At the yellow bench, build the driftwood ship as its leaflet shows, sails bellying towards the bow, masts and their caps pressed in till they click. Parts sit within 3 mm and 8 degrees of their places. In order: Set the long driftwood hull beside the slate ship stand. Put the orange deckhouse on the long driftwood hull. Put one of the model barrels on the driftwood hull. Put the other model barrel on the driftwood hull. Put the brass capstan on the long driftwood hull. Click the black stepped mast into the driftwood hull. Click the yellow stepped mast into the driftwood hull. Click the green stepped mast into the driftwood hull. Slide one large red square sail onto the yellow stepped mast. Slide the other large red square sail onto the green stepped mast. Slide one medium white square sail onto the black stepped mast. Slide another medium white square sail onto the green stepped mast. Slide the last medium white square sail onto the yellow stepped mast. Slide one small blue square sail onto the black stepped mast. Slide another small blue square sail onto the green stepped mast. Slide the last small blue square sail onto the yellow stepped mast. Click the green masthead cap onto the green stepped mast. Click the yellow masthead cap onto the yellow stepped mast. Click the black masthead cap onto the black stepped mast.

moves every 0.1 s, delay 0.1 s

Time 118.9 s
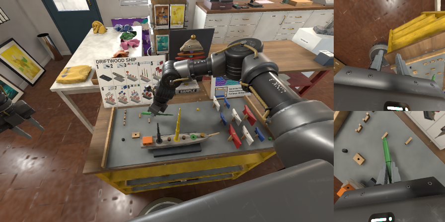C550 R487642367474595514552501586011e562554350 L371618322512599492555500583035e359529269

R558474481479539477500e490462497
R555473476476538481500e498462496
R551471470474539484500e507464495
R547471464472539488500e521475496
R544471460470538492500e538487497
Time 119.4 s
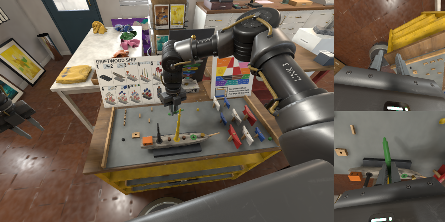C550 R516627353506597477596501529011e564534348 L371617322512599492555500583035e360529269

R541471458470538496500e556500496
R536476459471536499500e567513494
R531482463473533502500e571521489
R524492470479526504500
R516501479485518504500
